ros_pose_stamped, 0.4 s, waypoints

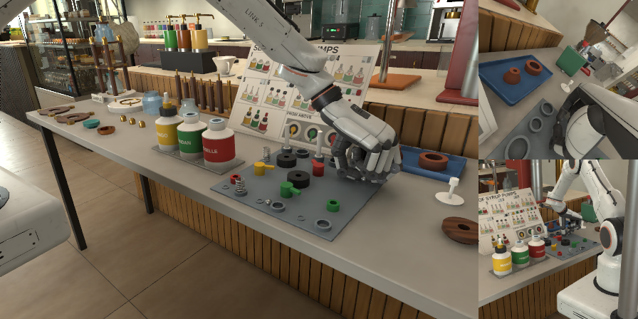R 654 -434 -3, 0 -5 -100, 6 -100 5, 0, tips 24 51 154, 26 80 156, 10 63 92, -14 59 82, -31 58 75. Base. Camera 19 -576 338, 73 55 -41, 59 -81 -4
pose: {position: {x: 0.6538, y: -0.4338, z: -0.0026}, orientation: {x: 0.999, y: 0.029, z: -0.002, w: 0.023}}
gripper: {position: 0.0000}
thumb: {thumb_x: 0.0243, thumb_y: 0.0511, thumb_z: 0.1540}
index: {index_x: 0.0258, index_y: 0.0803, index_z: 0.1561}
middle: {middle_x: 0.0095, middle_y: 0.0626, middle_z: 0.0919}
ring: {ring_x: -0.0139, ring_y: 0.0587, ring_z: 0.0819}
little: {little_x: -0.0308, little_y: 0.0585, little_z: 0.0745}
base: {forward: 0.0000, left: 0.0000, turn_left: 0.000}

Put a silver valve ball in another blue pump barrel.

pose: {position: {x: 0.6539, y: -0.4340, z: 0.0001}, orientation: {x: 0.999, y: 0.029, z: 0.002, w: 0.021}}
gripper: {position: 0.0001}
thumb: {thumb_x: 0.0245, thumb_y: 0.0537, thumb_z: 0.1531}
index: {index_x: 0.0258, index_y: 0.0775, index_z: 0.1551}
middle: {middle_x: 0.0095, middle_y: 0.0627, middle_z: 0.0918}
ring: {ring_x: -0.0147, ring_y: 0.0603, ring_z: 0.0809}
little: {little_x: -0.0304, little_y: 0.0585, little_z: 0.0745}
base: {forward: 0.0000, left: -0.0003, turn_left: 0.000}
